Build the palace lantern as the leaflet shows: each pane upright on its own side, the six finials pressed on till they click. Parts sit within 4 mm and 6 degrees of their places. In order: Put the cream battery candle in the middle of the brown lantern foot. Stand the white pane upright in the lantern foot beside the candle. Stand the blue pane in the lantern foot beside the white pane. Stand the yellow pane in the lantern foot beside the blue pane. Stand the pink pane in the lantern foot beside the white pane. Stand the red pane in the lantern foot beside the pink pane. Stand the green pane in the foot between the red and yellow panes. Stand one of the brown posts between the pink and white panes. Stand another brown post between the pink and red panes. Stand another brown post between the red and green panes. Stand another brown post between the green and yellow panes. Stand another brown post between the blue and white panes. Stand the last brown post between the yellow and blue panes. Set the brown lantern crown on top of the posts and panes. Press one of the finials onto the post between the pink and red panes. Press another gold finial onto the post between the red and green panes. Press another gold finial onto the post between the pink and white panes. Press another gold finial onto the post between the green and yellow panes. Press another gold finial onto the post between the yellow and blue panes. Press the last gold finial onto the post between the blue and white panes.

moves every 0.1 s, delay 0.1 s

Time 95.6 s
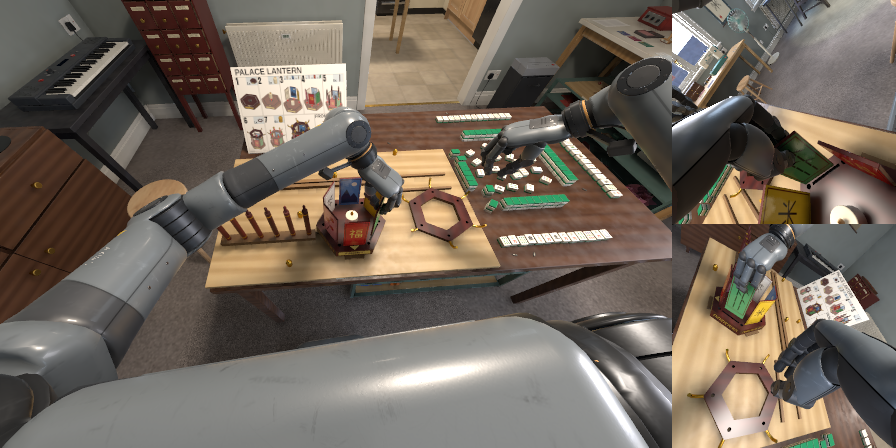C557 R594594347500600501411500545011t517533623i525560625m506560624r487540567e623564253 L526617336508600504413505549000t517461623i524445624m506446624r487458557e431579299 E492558

hold
hold
hold
hold
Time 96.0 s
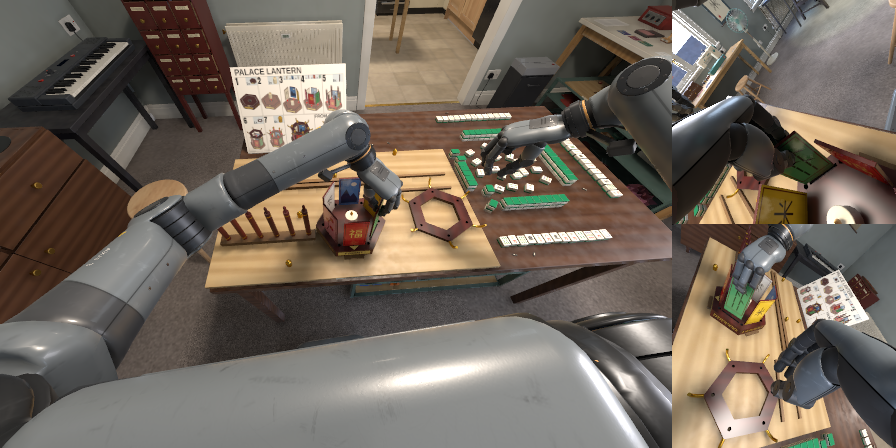C557 R594594347500600501411500545011t517533623i525560625m506560624r487540567e623564253 L526617336507600504413505548000t517461623i524445624m506446624r487458557e431578299 E492558

L501502500
L501504499500500499500
L501506499
L500506500
